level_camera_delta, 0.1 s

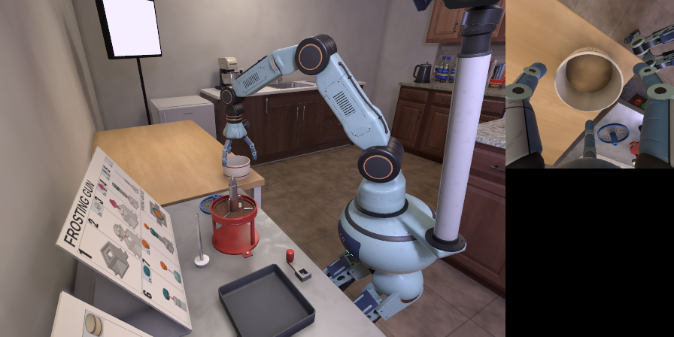R -77 416 1029, 0 100 1, 46 1 -89, 138, tips 0 -77 147, 67 39 147, -67 38 147. Base. Camera 498, -1 42 91, 100 2 0

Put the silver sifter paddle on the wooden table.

R500497500500500500501t500499500i501500500m499500500 B500500500
